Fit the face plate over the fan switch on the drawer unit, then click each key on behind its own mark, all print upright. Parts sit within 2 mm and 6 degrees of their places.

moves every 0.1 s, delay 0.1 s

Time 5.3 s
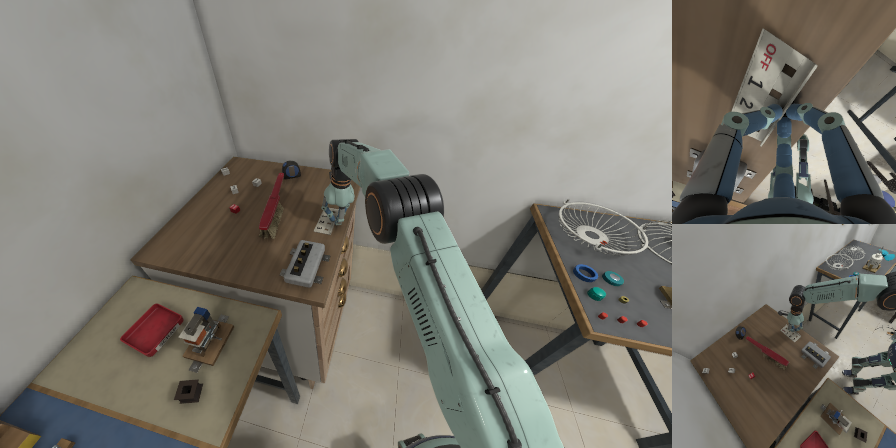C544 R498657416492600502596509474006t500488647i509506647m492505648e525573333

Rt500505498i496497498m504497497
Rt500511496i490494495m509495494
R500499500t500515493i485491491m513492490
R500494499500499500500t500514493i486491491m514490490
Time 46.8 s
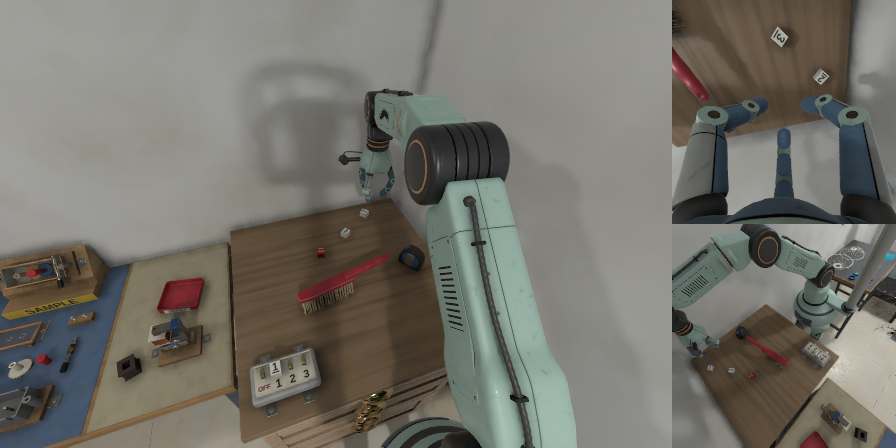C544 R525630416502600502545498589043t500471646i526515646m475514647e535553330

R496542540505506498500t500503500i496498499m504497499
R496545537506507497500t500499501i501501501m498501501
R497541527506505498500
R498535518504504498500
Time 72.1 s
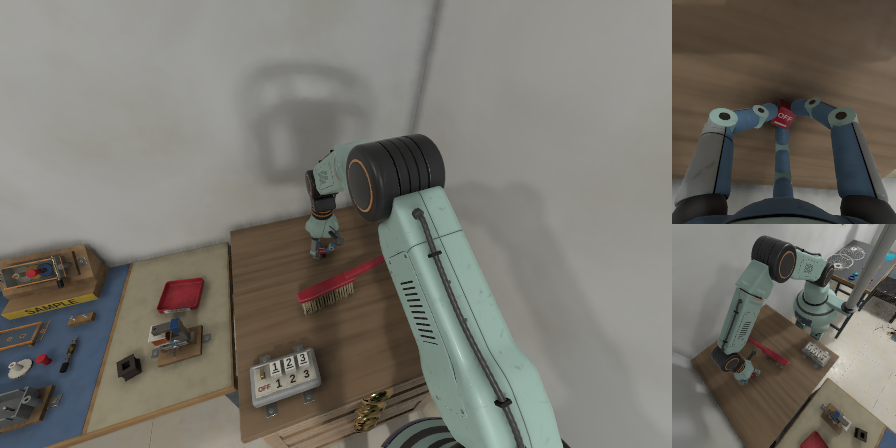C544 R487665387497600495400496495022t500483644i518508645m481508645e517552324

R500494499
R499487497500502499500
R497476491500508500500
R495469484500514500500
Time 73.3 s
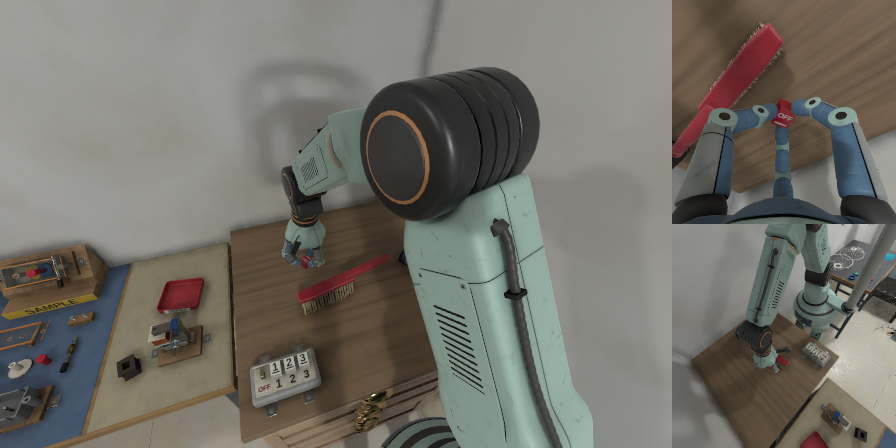C544 R477641356494600502440495580022t500483644i518508645m481508645e519525297

R488494461500535500500m516496493
R488496462500535500500
R488497462500535501500
R487497462500535501500
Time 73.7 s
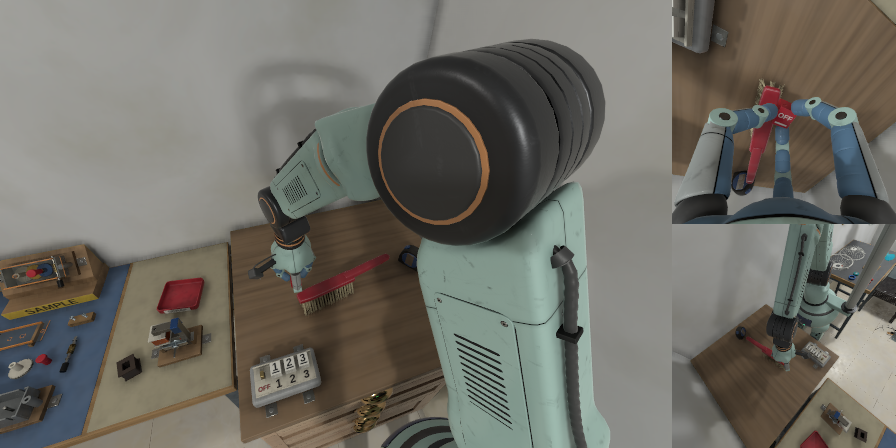C544 R472639340496600506487494599022t500483644i518508645m482508645e520520286

R487499462500535500500t500504498
R488501461500536500500
R488502462500536500500
R488503462499535500500i484496493
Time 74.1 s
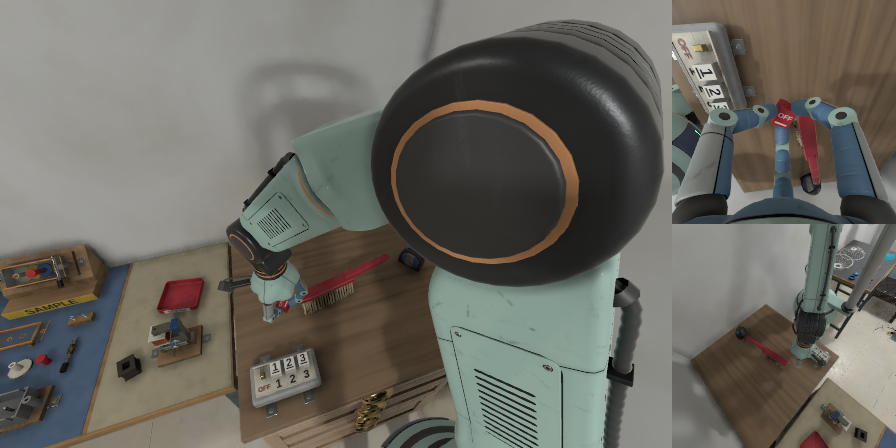C544 R467639323500600508539492592022t500483644i518508645m482508645e519518279

R488505462499535500500
R487507462500535500500
R488510462500535500500
R488513463499534500500
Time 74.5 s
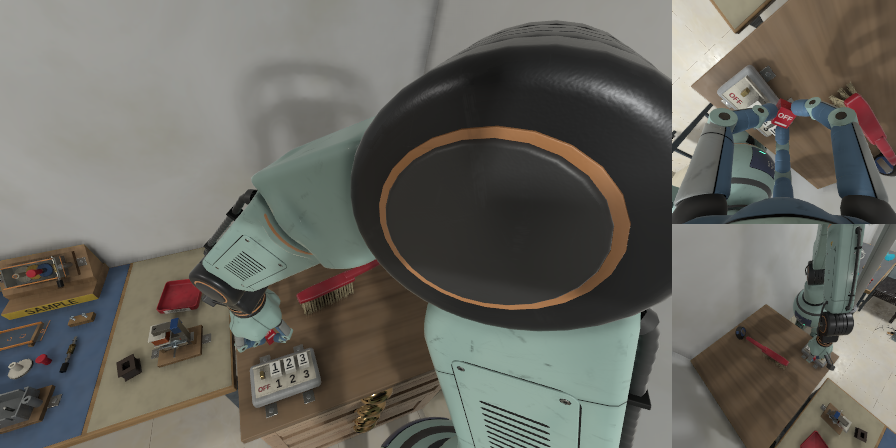C544 R462642306505600508579492560022t500483644i518508645m482508645e515518274

R490517470499529500500i484497493
R493518479499521500500
R496515488499512500500
R498510495500505500500
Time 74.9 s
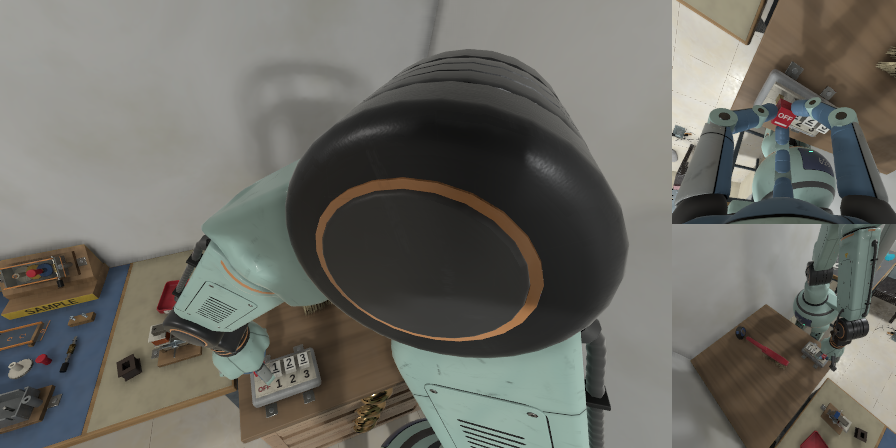C544 R459649296507600505594491532022t500483644i518508645m482508645e508520273

R500506499
hold
hold
R500499500
Rm517497492
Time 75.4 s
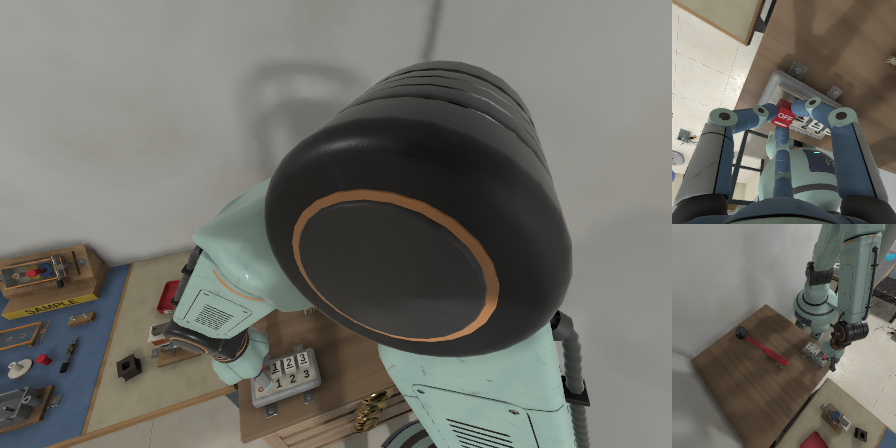C544 R459650296507600505595491531022t500483644i518508645m482508645e507521274

hold
hold
R501503501
R501506502
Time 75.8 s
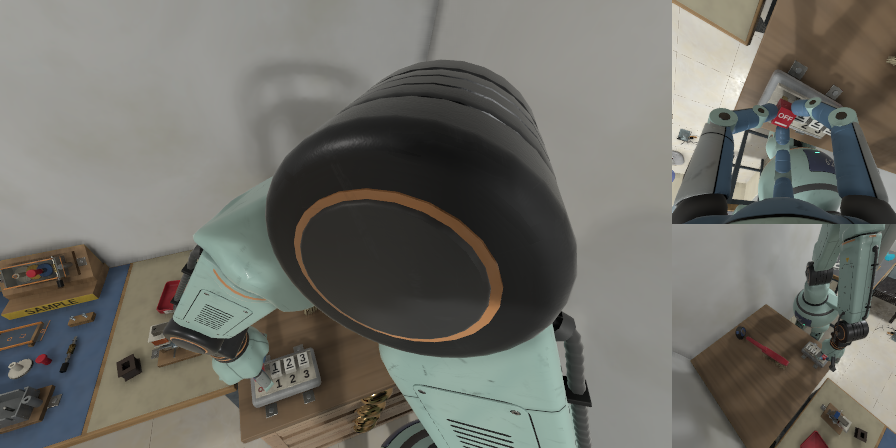C544 R459651296507600505595491531022t500483644i518508645m482508645e507521274

R501507502
R500507501
R500507500
R500507500
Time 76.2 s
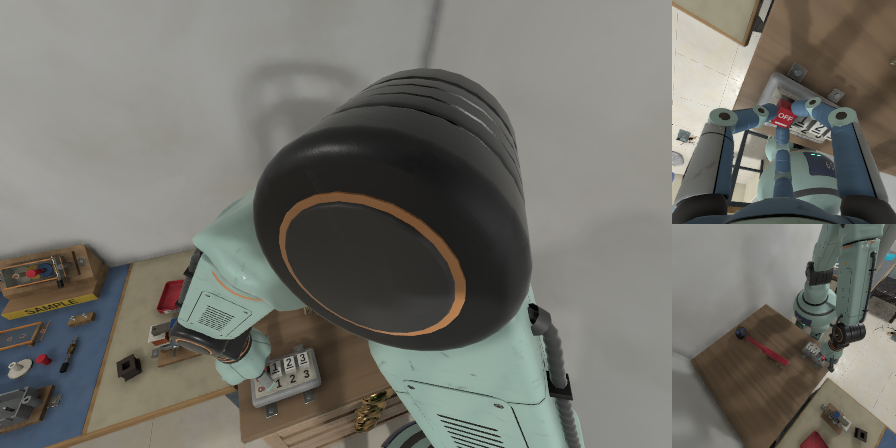C544 R459654296508600505595491531022t500484644i518508645m482508645e505522275

hold
R500502500t500503499
hold
R500500500
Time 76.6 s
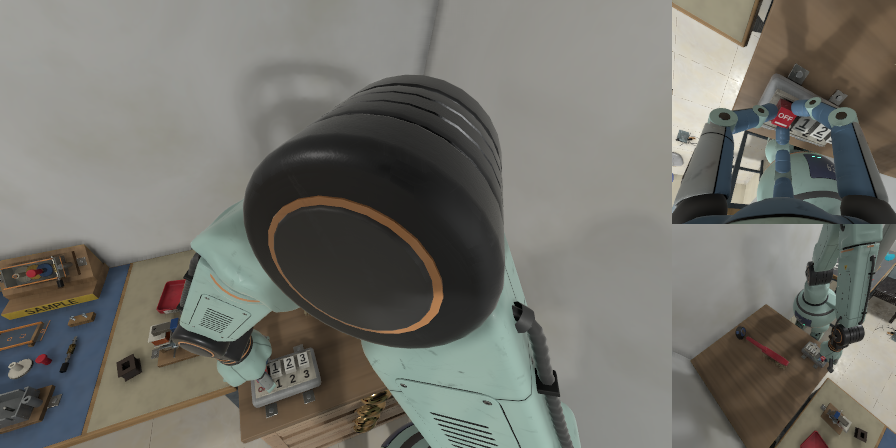C544 R459655296507600505595491531022t500483644i518508645m482508645e504523275

Rt500507497i480495490m520494490
R500500500t500515492i470489481m530488481
R500501500t500518490i467487477m533486477
R500504500m533486476
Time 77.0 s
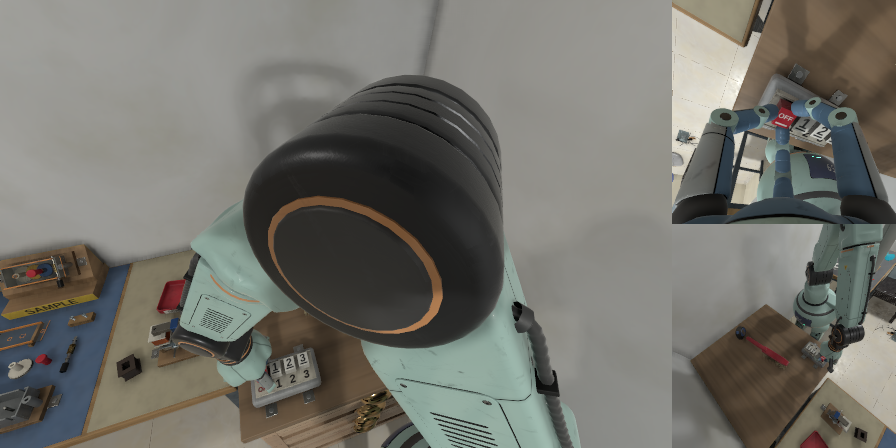C544 R459655296507600505595491531020t500485643i518508645m482508645e504523275

R501506500t500516491i467487477
R501507500
R501507500m533487477
hold
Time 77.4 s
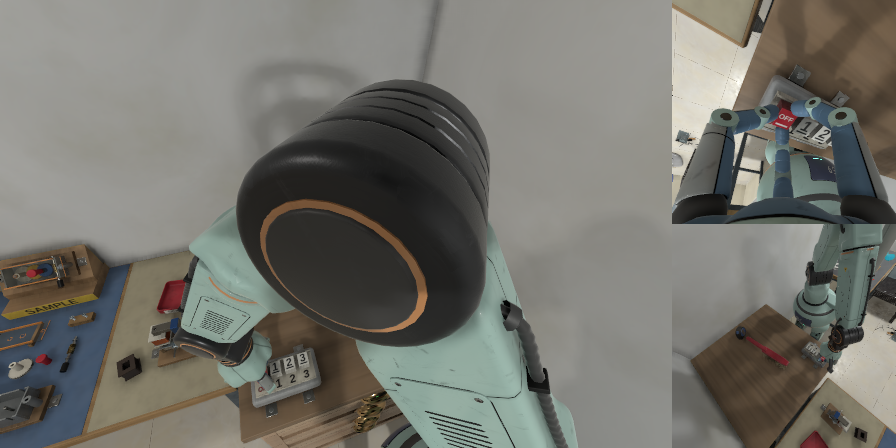C544 R459656296507600505595491531019t500486643i518508644m482508644e503523276

R501506500
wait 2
R501501500t500517489i469485478m530485479
R501498500
R501498500
hold
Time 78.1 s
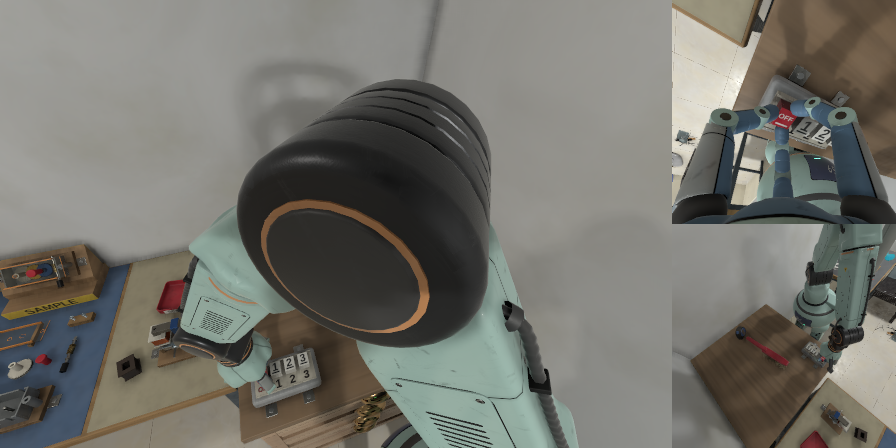C544 R459656296507600505595491531020t500485643i518507645m482507644e503523275

hold
Rt500510495i483492491m517493491
R500499500t500501500i499500500m501500500
Rt500498500i502501500m498501500
Rt500497500i503502500m497502500
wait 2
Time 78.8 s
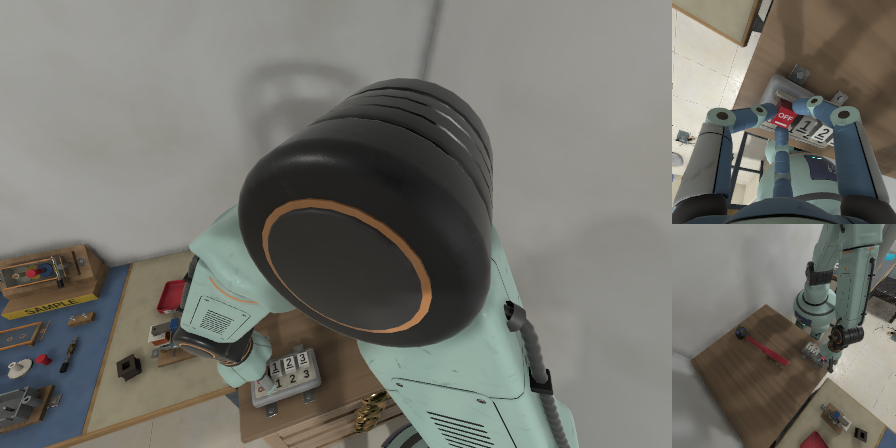C544 R459656296507600505595491531027t500481643i521508645m479509645e503523275

R501496500t500497501i501502500m499502500
R501492500t500495502i502503501m499503501
R500488500t500494502i502504501m498503501
R499483500500500501500t500490502i506506501m494505501
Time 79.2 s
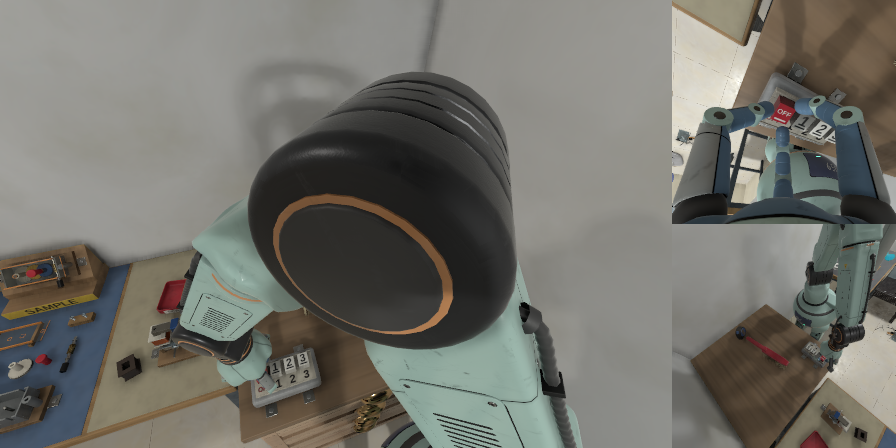C544 R459653296507600505595491531034t500477645i523511646m478511646e506522274

R500475500500500502500t500483501i513509501m487509501
R501468500499500502500
R501464500498500503500
R501463500497500503500t500497500
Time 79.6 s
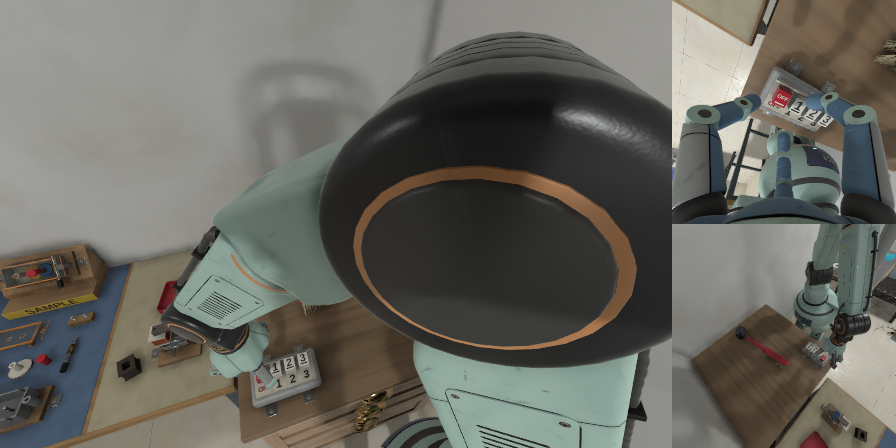C544 R459640296503600504595495531063t500460646i534519647m466520646e515517271

R501466500497500502500
R501470500498500502500
R500477500499500502500
R500483500
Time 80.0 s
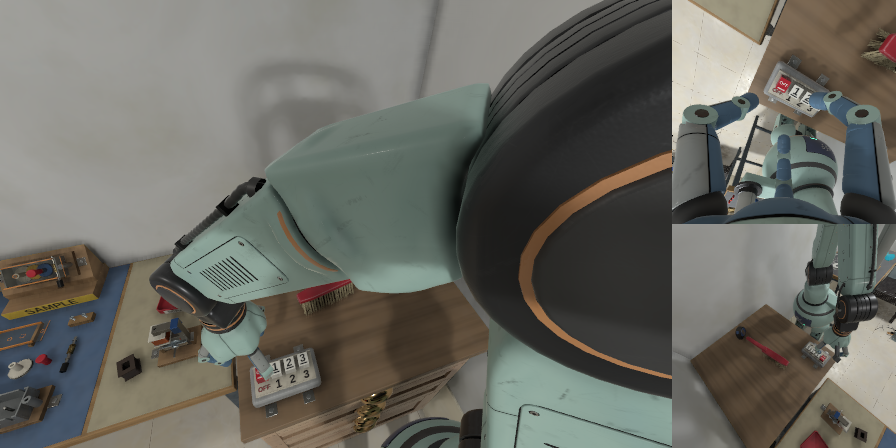C544 R459626296500600501595500531065t500460646i535520647m465520646e525513267

R500492500
R500497500499500500500
hold
hold
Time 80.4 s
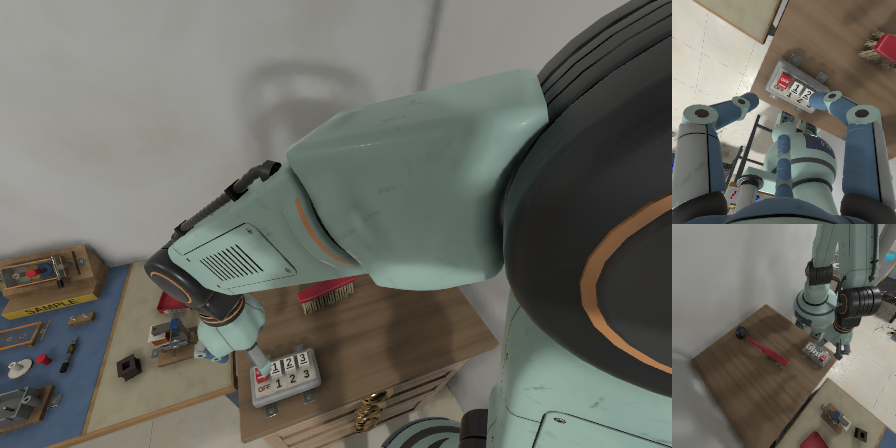C544 R459624296500600500595500531065t500459646i535520647m465520646e526513267

R500501500
hold
hold
hold
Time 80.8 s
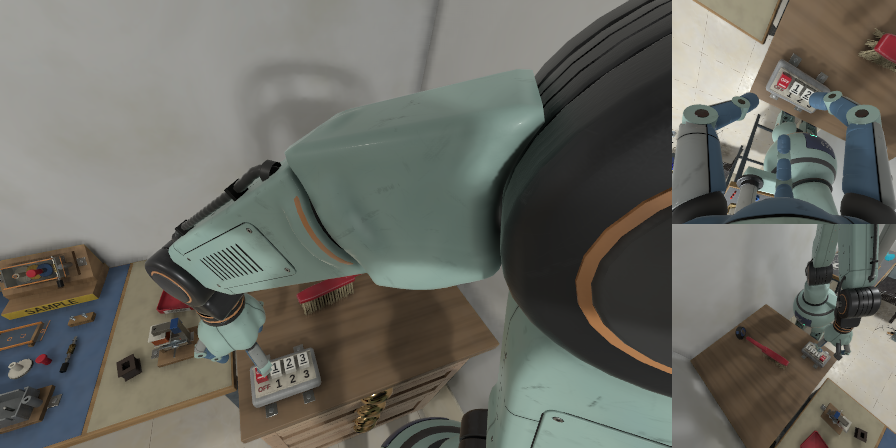C544 R459624296500600500595500531065t500459646i535520647m465520646e526513267

hold
hold
hold
hold
